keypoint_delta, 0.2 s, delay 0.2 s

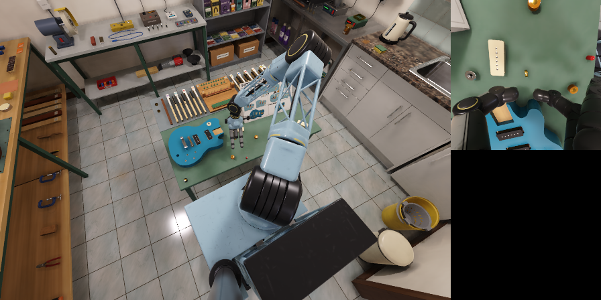R 61 1036 723, 0 100 -3, 15 -3 -99, 25, tips 0 -25 158, 30 123 159, 0 23 160, -30 125 157. Camera 1118, 0 87 49, 100 0 0

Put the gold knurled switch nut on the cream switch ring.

R513547493496500494509500506t500500500i500502498m500500500r500500500
